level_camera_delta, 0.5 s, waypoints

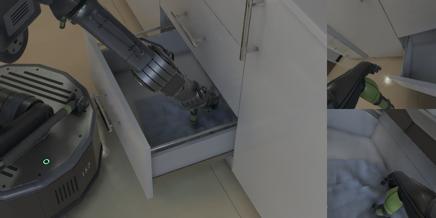R 96 1302 1187, -1 100 1, 50 -1 87, 41, tips 16 8 124, 15 84 126, 7 44 74, -10 40 66, -21 39 59. L -299 1026 1358, 0 100 0, -41 0 -91, 96, tips 15 12 123, 21 -106 124, 4 -106 125, -13 -107 122, -28 -104 102. Camera 1420, -1 73 68, 100 2 0

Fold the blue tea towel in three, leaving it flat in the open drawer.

R474503512499497500495t500505501i501495500m500500499r500500499l500500500 L500500500500500500500
